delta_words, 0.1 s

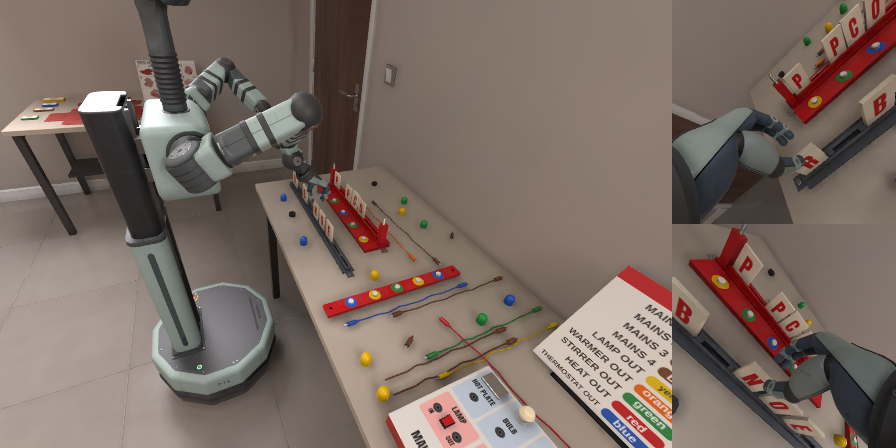R -28 611 972, 1 100 -1, 91 0 40, 26, tips 13 20 104, 20 58 105, 6 58 105, -8 34 55. L -132 614 1215, 7 98 -16, -92 0 -40, 25, tips 13 -21 105, 19 -58 105, 5 -58 105, -9 -33 55. Base. Camera 714, 4 60 80, 100 -7 0

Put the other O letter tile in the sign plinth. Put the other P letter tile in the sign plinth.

R left 1 down 9 away 2 close 9t500505500i500495500m500496500r500500500 L right 2 down 9 near 1 close 9t500496500i500504500m500504500r500500500 B500500500
